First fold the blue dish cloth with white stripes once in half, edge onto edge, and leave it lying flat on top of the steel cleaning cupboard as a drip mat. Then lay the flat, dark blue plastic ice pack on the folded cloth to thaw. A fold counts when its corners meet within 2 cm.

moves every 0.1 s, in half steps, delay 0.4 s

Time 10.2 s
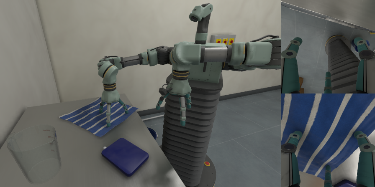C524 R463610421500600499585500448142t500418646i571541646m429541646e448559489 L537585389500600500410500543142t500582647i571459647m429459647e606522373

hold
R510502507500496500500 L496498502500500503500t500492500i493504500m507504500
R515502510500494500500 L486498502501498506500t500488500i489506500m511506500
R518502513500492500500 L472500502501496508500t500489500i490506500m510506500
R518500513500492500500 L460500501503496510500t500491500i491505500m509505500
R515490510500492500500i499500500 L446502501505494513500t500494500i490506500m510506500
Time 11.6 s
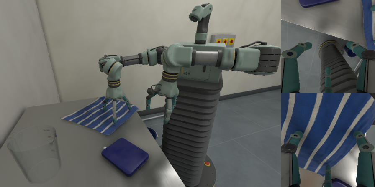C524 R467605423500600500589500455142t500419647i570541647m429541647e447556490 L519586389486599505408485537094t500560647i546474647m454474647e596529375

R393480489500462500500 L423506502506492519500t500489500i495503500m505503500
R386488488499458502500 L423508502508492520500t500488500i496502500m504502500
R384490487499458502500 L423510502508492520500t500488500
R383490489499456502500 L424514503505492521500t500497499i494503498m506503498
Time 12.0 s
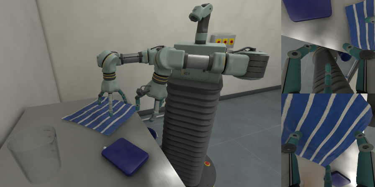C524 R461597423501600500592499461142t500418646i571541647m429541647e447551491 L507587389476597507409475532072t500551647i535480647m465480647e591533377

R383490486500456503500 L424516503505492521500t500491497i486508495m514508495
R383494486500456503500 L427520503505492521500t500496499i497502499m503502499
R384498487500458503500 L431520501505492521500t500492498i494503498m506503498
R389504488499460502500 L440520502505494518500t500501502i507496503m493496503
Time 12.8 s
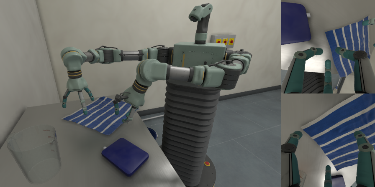C524 R421594418501600501600499508142t500418646i571541647m429541647e448543483 L479592390454588511414453521037t500530645i521488644m479488644e577545386

R487502501
R500498503499498502500
hold
hold
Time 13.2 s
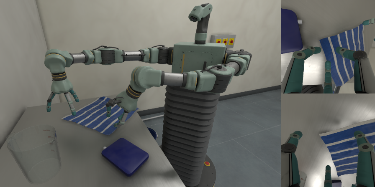C524 R405596416501600500596499528142t500418646i571541647m429541647e452541469 L471595390448585511417447518047t500532646i527484647m473484647e573549389

hold
hold
hold
R508498506 L508494503
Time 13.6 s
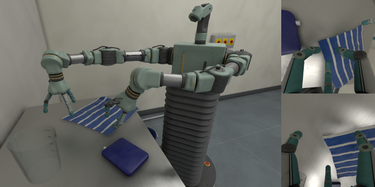C524 R403596416501600500595499531142t500418646i571541647m429541647e454541466 L470596390447584511418446518047t500532646i527484647m473484647e572550390

R510498507
L508494503
hold
hold
hold
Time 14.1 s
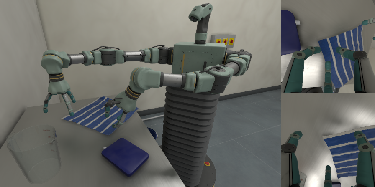C524 R403597416500600500595500531142t500418646i571541647m429541647e454541466 L470596390447584511418446518047t500532646i527484647m473484647e572550390

Rt500503500i499500499m503499500
Rt500517505i485492505m516491505
Rt500518505i484491505m516491505
Rt500516504i484491504m516491504
Rt500509502i484491503m516491503
Rt500506500i484491501m516491501
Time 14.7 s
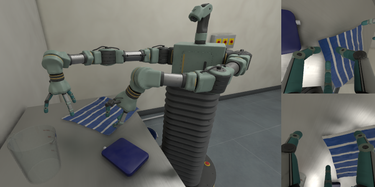C524 R403597416500600500595500531142t500420647i570540647m431540647e453541467 L470596390447584511418446518047t500532646i527484647m473484647e573550390

Rt500505500i484491501m516491501
Rt500505499i486492499m514492499
Rt500507499i489494499m511493499
Rt500508498i492495498m508495498
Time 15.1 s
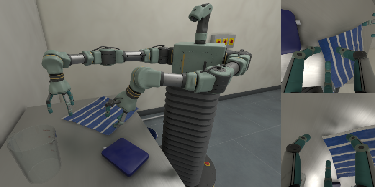C524 R403597416500600500595500531105t500439652i552530652m449530652e453541467 L470595390447584511418446518047t500532646i527484647m473484647e573550390

Rt500509498i493496498m506496498
Rt500510497i495497497m505497497
Rt500509497i495497497m504497497
Ri496497497m504498497
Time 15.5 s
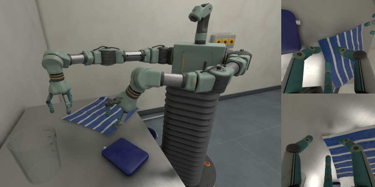C524 R403597416500600500595500531070t500447651i533519652m468519652e453541467 L470595390447584511418446518047t500532646i527484647m473484647e573550390

R505502503i496498498m503498498 L500502503500502500500
R500514503 L493512507500504503500
R498532503 L480528511502508504500
R495550504 L470544515501514506500
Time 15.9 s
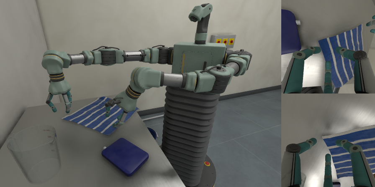C524 R403597416500600500595500531053t500458648i527515649m474515649e453541467 L470595390447584511418446518047t500532646i527484647m473484647e573550390

R497556505 L470550515501514506500
R500550503 L476546513
R505538503 L486534510
R508526503 L495526507
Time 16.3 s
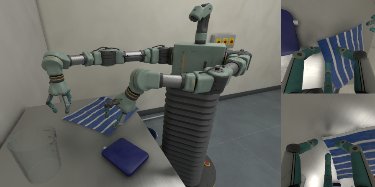C524 R402600416501600500595499531047t500460647i523514647m476513647e454544465 L468598391446583513419445520047t500532646i527484647m473484647e569552393

R508516506 L499518504
R508508506
Li501499500
Lm499499500
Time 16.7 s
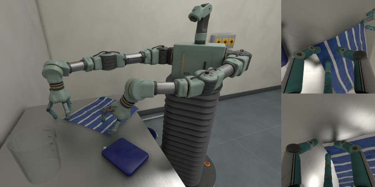C524 R401609416501600500595499531047t500460647i523514647m476513647e455548463 L463606392446582517421443524047t500532646i527484647m473484647e565557399

Lm499498500
Li502498500
R506504502t500504500i497499500m503499500 Lt500497500i497501500m504501500
R508504503t500505500i496499501m504499501 L504504505t500496500i496501500
